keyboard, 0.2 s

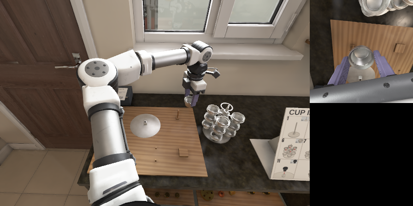R 162 450 509, 0 100 0, 29 0 -96, 53. Base. Head -15 43. Camera 640, 0 68 73, 100 0 0

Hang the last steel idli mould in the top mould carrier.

> d43 r9 w16 x8
